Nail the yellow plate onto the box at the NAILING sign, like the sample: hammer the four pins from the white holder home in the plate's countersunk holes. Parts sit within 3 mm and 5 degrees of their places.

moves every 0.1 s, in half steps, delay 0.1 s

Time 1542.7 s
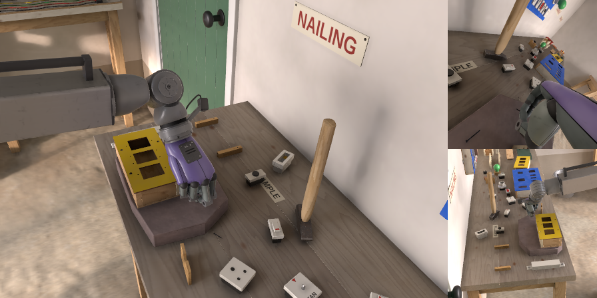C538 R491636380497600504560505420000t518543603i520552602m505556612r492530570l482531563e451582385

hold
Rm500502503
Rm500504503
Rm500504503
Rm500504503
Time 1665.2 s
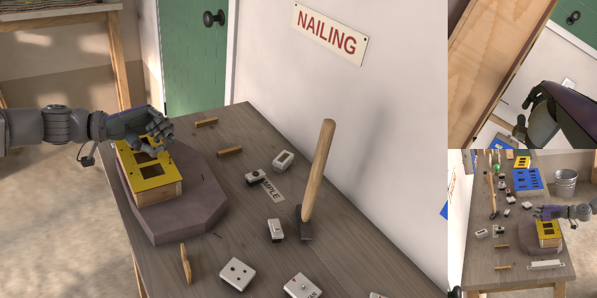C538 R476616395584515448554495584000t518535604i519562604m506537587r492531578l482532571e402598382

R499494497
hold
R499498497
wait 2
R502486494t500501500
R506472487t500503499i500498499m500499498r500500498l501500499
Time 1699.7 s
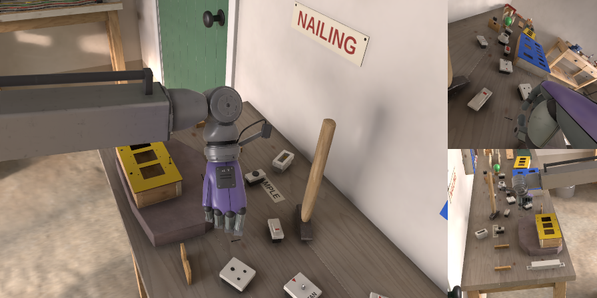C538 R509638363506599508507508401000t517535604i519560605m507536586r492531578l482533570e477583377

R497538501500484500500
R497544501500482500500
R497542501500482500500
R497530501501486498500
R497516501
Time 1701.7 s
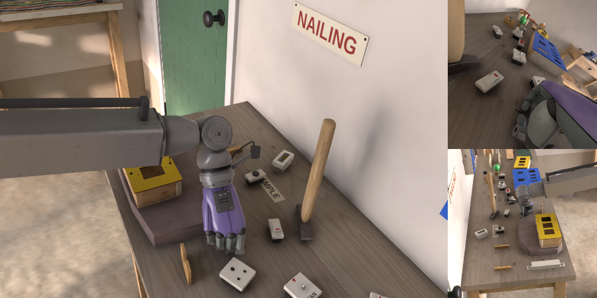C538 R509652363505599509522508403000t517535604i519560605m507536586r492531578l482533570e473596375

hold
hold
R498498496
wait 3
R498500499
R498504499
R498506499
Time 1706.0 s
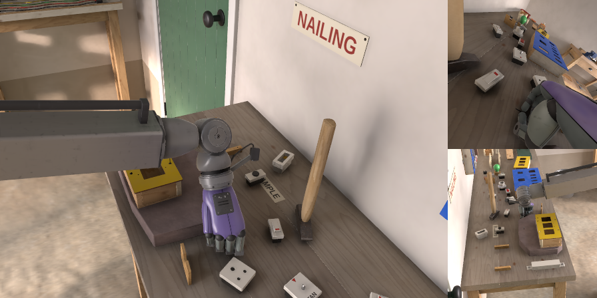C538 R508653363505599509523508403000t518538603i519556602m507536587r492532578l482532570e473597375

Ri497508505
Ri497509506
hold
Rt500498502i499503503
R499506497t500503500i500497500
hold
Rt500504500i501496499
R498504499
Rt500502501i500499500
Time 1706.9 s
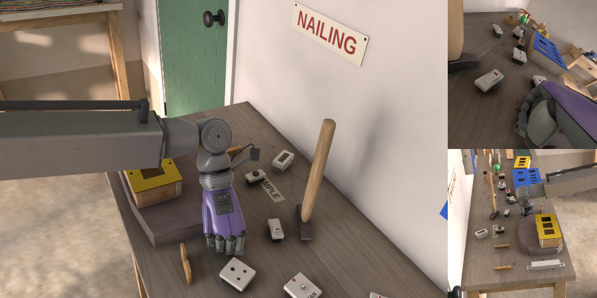C538 R508653363505599509522508403000t518541603i520553602m507536587r492532578l482532570e473597375

hold
R499504497t500502501
hold
Rt500502501
hold
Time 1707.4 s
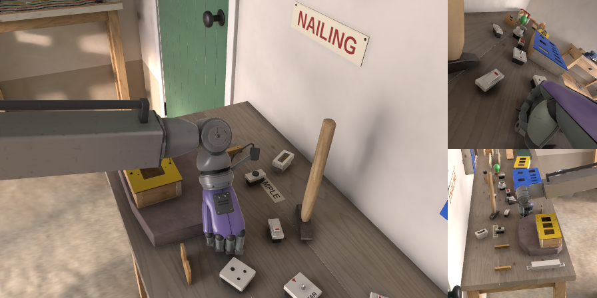C538 R508653363505599509522508403000t518542603i520553603m507536587r492532578l482532570e473597375

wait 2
Rt500500501
Rt500499500i500498499m500500499
Rt501502498i501496497m500499496r500499496l501499497
Rt501504497i501494496m500498496l501499496
Rm500498496r500499496l502499496
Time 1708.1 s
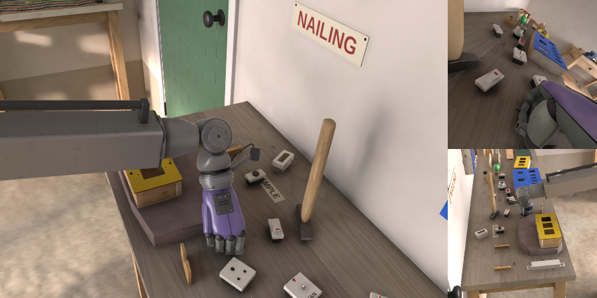C538 R508653363505599509522508403000t518541602i520553602m507536586r492532578l482532570e473597375

Rt500502500i500497499m500498496r500499496l502499496
R499504497i500498499m500498496r500499496l501499496
Rm500499496r500499496
Rr500499496l500500498
hold
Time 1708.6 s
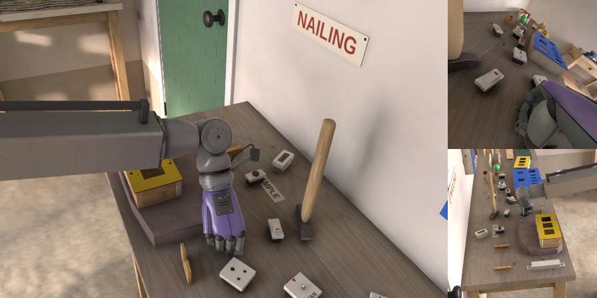C538 R508654363505599509522508403000t518542602i520552601m507533579r492529571l483530562e473597375

Rm500500498r500500497l500501500
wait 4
R498500499502502501500
hold
R499496497502502501500
R499492497
R499490497502500501500
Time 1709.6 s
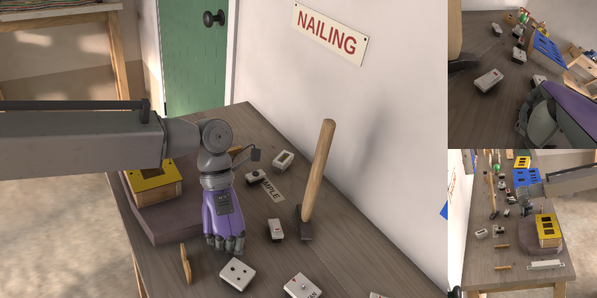C538 R508653363505599510521509403000t518542602i520552602m507533577r492530569l483531561e473597375

R498490499
R498492499
hold
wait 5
R498494499m500500501r499500500l501500502
R498490499m500501502r499500501l500500503
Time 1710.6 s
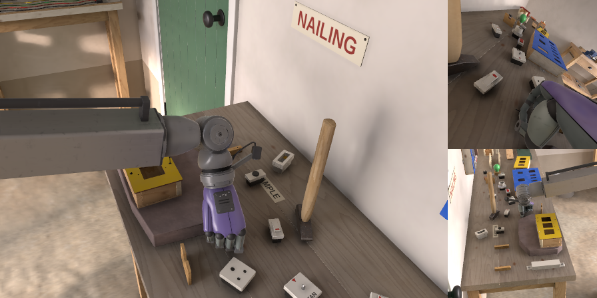C538 R508652363504599510521509403000t518542602i520552602m507533577r492530569l483531561e474595375

R498488499m500501503r500500502l500500504
R501486498r500500502
R501486498m500501502
R499488497
hold
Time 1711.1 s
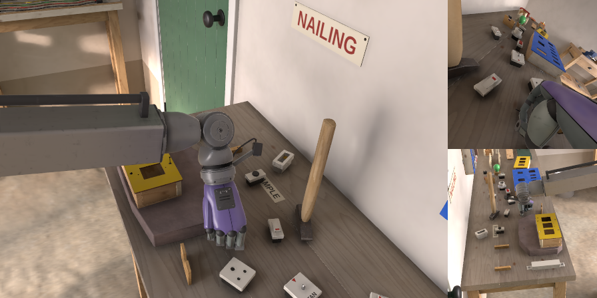C538 R509649363504599510521509403000t518542602i520552602m507534580r492530573l482531565e474593375

hold
R498498499
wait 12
R498486499
R498470499
R498450499
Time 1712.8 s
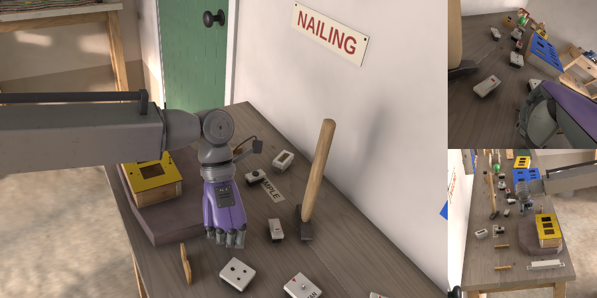C538 R509647363504599510521509403000t518542602i520552602m507535580r492530573l482531565e474592375

R498438499
R497432501498492499500
R495436504497482501500
R492450509496472499500
R490466512496464499500
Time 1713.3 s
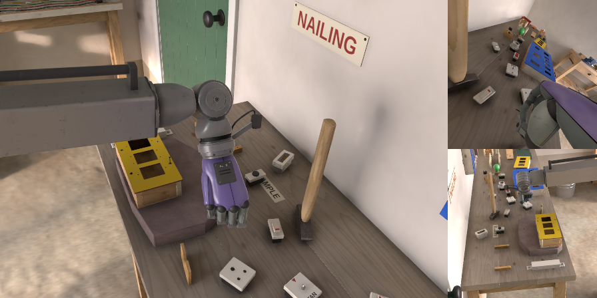C538 R508633364503600509529508405000t518542602i520552602m507535580r492530573l482531565e472580375

R488476514496460499500
R488478514496460499500
R490480512496460499500
R490478512496460499500
R488478511496462499500
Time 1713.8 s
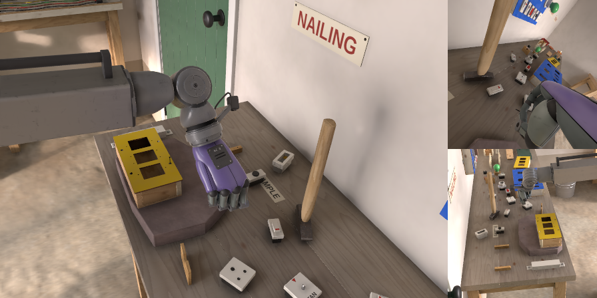C538 R506627367501600506559504419000t518542602i520552602m507535580r492530573l482531565e463575375

R487478513496462499500
R487478513496460499500
R488478514496460499500
R490480512497460501500
R489482509497460501500
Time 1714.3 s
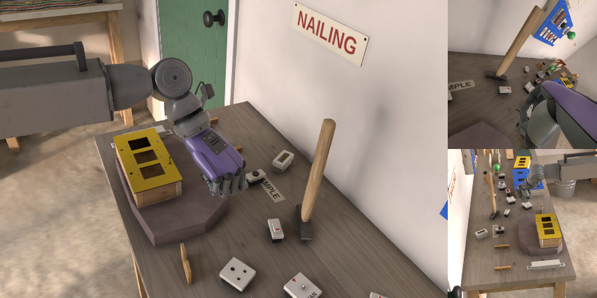C538 R503622371499600501583501444000t518542602i520552602m507535580r492530573l482531565e456571372

R490484508498460499500
R490484508501460498500
R491484506501460498500
R491486503500462500500
R491486506500462500500
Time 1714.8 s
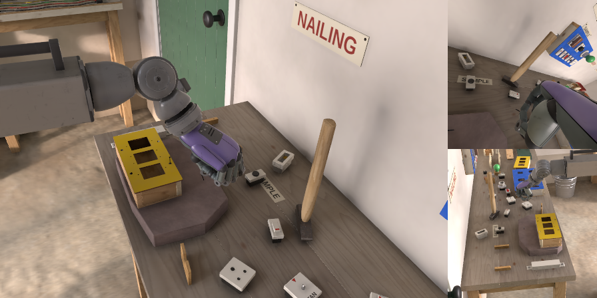C538 R501619373500600500597500475000t518542602i520552602m507535580r492530573l482531565e450568367

R491486506502460501500
R491486506503460499500
R491486506503460499500
R491486506502460501500
R491486506500460500500
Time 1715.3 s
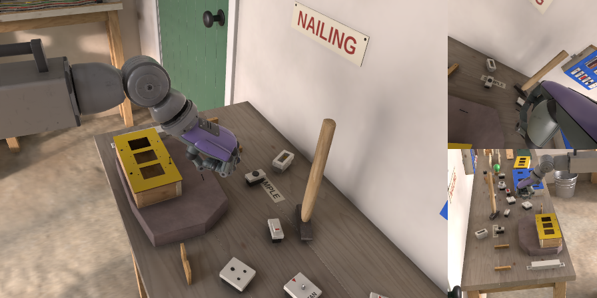C538 R499616375499600500600500509000t518542602i520552602m507535580r492530573l482531565e448566361

R491486506500460500500
R491486506501460498500
R491486506500460500500
R489486505498460499500
R488486507493464496500
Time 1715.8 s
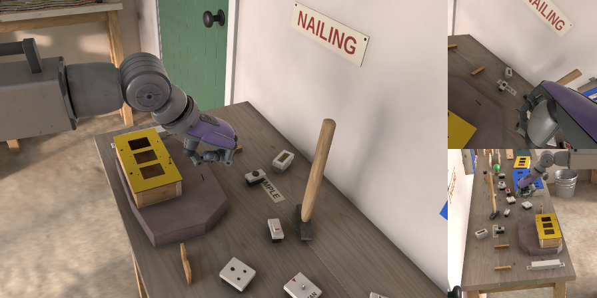C538 R497613377500600499591501542000t518542602i520552602m507535580r492530573l482531565e449563355

R488488507488466490500
R487492508482472483500
R487494506478478479500
R485496505476484475500
R485498505474488474500
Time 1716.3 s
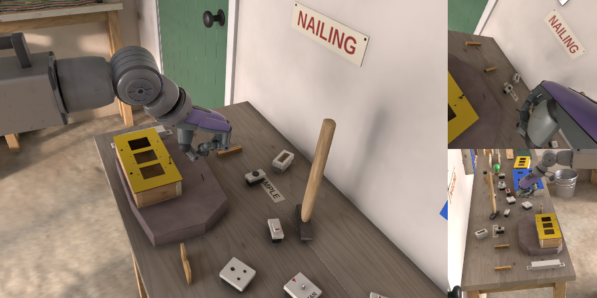C538 R495611379513598487577498564000t518542602i520552602m507535580r492530573l482531565e446562356

R487498506473488472500
R488498504473488472500
R488498504473488472500
R488500504474488474500
R488500504474488474500
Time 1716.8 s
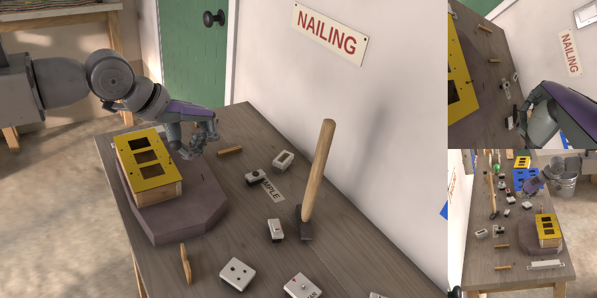C538 R492610379538587467569497572000t518542602i520552602m507535580r492530573l482531565e435565362

R486500503473486475500
R486500503473488472500
R489504502473488472500
R491514503474492471500
R493522503474496471500
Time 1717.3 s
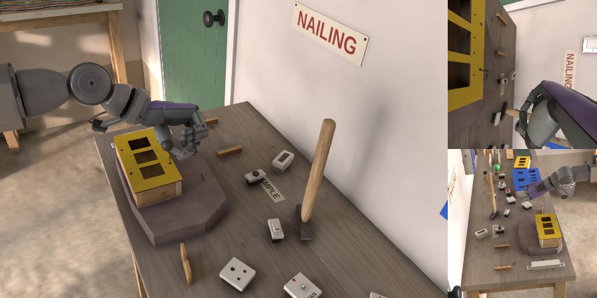C538 R491610380560566455561500579000t518542602i520552602m507535580r492530573l482531565e425572367

R493530503475498469500
R495532504475498469500
R495534504475500469500
R495534504475500469500
R496528502480500472500
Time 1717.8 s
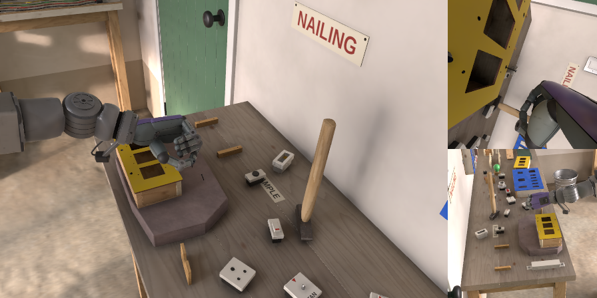C538 R490617381574538444560501580000t518542602i520552602m507535580r492530573l482531565e417587372

R497520501485498478500
R497508501491498489500
R498502499496500495500
hold
hold
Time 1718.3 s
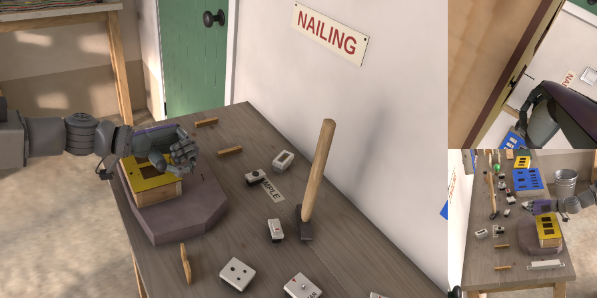C538 R489620382578522442560501580000t518542602i520552602m507535580r492530573l482531565e414598374

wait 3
Rm499499504l501501501
Rm499503508
Rm499505509
Rm499506509
Rm499506509
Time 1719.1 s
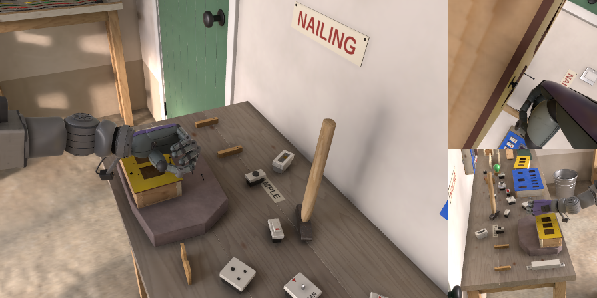C538 R489620382578522442560501580000t518542602i520552602m506538589r492530573l483531565e415598374

Rm499507509
Rm499507509
Ri501497498m500508508
Rm500508508
hold
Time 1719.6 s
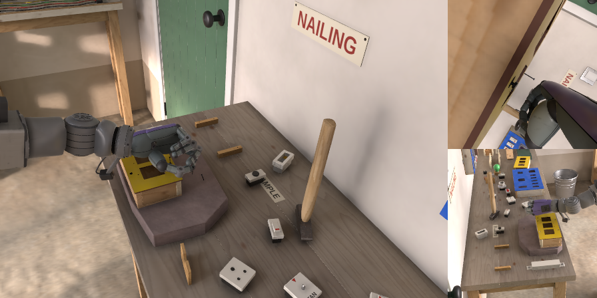C538 R489620382578522442560501580000t518542602i520552602m505546600r492530573l483531565e415598374

hold
Rm500494500
Rm500504504
Rm500505505
Rm500508506
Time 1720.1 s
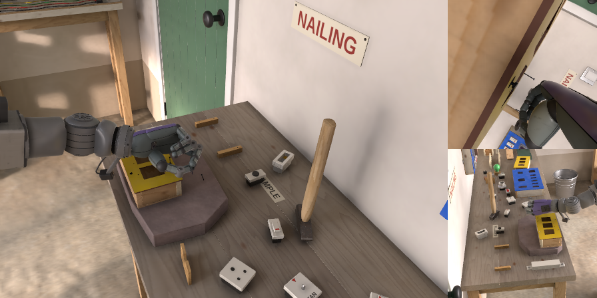C538 R489620382578522442560501580000t518542602i521552602m505550607r492530573l483531565e415598374

Rm500504504
Rm500503504
Rm500503503
hold
hold
